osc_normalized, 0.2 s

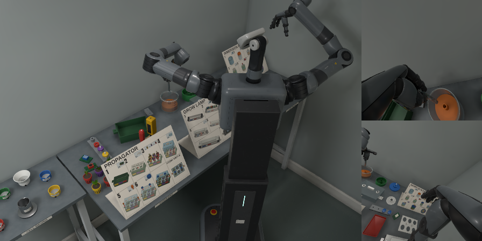R 552 -209 570, 0 0 -100, 87 50 0, 96, tips 17 -13 122, 29 106 123, 6 107 125, -18 107 121. L 553 435 233, 1 0 -100, -35 -94 0, 1, tips 17 -38 123, 24 -58 125, 6 -53 124, -14 -43 56. Base. Camera -1228 265 1366, 77 4 -64, 4 -100 -1

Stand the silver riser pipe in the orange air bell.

[0.000, 0.000, 0.000, 0.000, 0.000, 0.000, -1.00, 0.000, 0.000, 0.000, 0.000, 0.000, 0.000, 0.000, 0.000, 0.000, 0.000, 0.000, 0.000, -0.008, -0.010, -0.059, 0.019, -0.044, 0.000, 1.00, -0.001, -0.008, -0.001, 0.000, 0.008, 0.000, 0.000, 0.000, 0.000, 0.000, 0.000, 0.000, 0.000, 0.000, 0.000]
